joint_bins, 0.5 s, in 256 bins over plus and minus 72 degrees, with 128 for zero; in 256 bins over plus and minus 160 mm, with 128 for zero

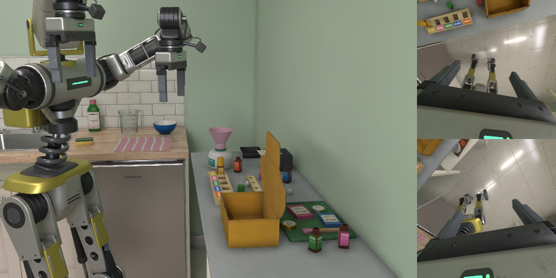R joints -5 129 39 111 -41 100 -139, 299 -267 1277, 0 0 -100, 0 -100 0, 110. L joints 119 19 -92 91 117 -97 73, 400 32 1195, 0 0 -100, 0 -100 0, 110. Torso joints 469. Base. Camera 898 -1056 1366, -33 91 -25, 94 34 0

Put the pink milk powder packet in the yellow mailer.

129 127 128 129 128 129 128 255 128 128 128 129 128 128 129 255 128 214 120 110
